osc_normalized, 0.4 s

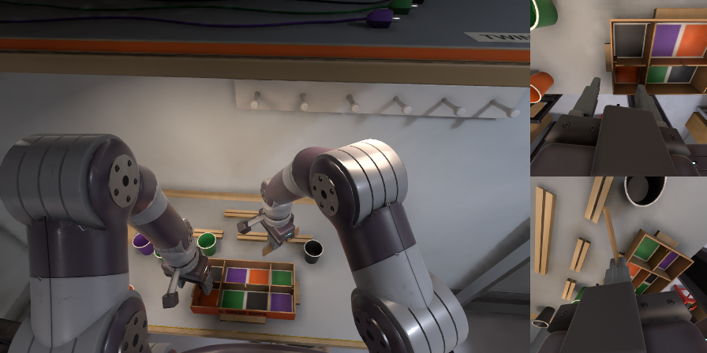R 412 1 118, 1 0 -100, -79 -61 -1, 2. L 288 200 104, 0 -1 -100, -19 -98 1, 62. Base. Camera 24 6 757, 72 4 -70, 6 -100 0

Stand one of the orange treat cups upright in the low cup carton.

[-0.384, 0.259, 0.004, -0.003, 0.005, 0.749, 1.00, -0.072, 0.608, 0.010, -0.008, -0.009, -0.485, -0.32, 0.000, 0.000, 0.000]
